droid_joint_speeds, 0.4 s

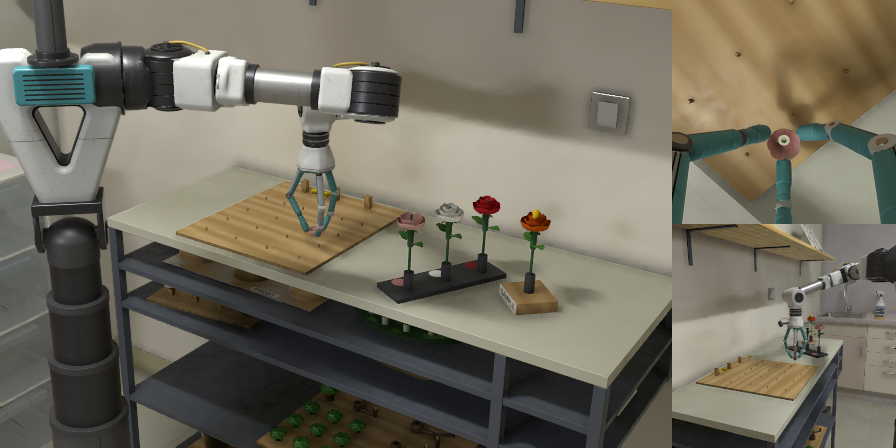R joints 91 114 -110 115 -99 73 -61, 230 -523 63, 0 0 -100, -45 -89 0, 29, tips 0 -21 200, 18 10 200, -18 10 200. Torso joints 442. Base. Camera -1778 -199 927, 91 -17 -39, -18 -98 1

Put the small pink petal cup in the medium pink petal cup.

[-0.01, 0.52, 0.34, -0.01, 0.16, 0.28, -0.44, 0.85, 0.000, 0.000, 0.000, 0.000, 0.000, 0.000, 0.000, 0.000, 0.000, 0.008, 0.000, 0.000, 0.000]
